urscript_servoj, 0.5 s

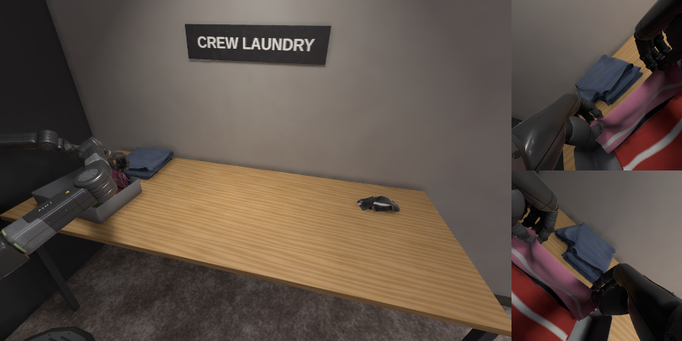R joints 117 18 -97 73 -108 62 -129, 693 -33 131, 10 2 -99, 98 18 11, 0, tips 18 52 120, 23 61 127, 4 52 124, -12 50 121, -28 52 109. L joints 129 30 -115 81 83 -51 50, 688 145 131, 10 -1 -99, -99 13 -10, 0, tips 19 -47 121, 26 -60 126, 4 -56 124, -12 -52 122, -28 -53 109. Torso joints 153. Base. Camera -70 -992 733, 83 26 -50, 31 -95 2
servoj([2.0425, 0.3133, -1.6863, 1.2707, -1.8905, 1.0876, -2.2457]) # right
rq_move(255) # right
set_thumb([0.018, 0.052, 0.120]) # right
set_index([0.023, 0.061, 0.127]) # right
set_middle([0.004, 0.052, 0.124]) # right
set_ring([-0.012, 0.050, 0.121]) # right
set_little([-0.028, 0.052, 0.109]) # right
servoj([2.2500, 0.5269, -2.0145, 1.4159, 1.4418, -0.8934, 0.8661]) # left
rq_move(255) # left
set_thumb([0.019, -0.047, 0.121]) # left
set_index([0.026, -0.060, 0.126]) # left
set_middle([0.004, -0.056, 0.124]) # left
set_ring([-0.012, -0.052, 0.122]) # left
set_little([-0.028, -0.053, 0.109]) # left
set_torso([0.153])
set_base([0.000, 0.000, 0.0000])

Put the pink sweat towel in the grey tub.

servoj([2.0086, 0.3702, -1.7223, 1.4301, -1.9819, 1.0743, -2.1100]) # right
set_thumb([0.019, 0.072, 0.108]) # right
set_index([0.020, 0.037, 0.117]) # right
set_middle([0.005, 0.046, 0.120]) # right
servoj([2.2274, 0.5788, -2.0448, 1.5634, 1.3090, -0.8700, 1.0172]) # left
set_thumb([0.019, -0.069, 0.108]) # left
set_index([0.020, -0.038, 0.117]) # left
set_middle([0.005, -0.048, 0.120]) # left
set_base([0.000, 0.000, -0.0001])
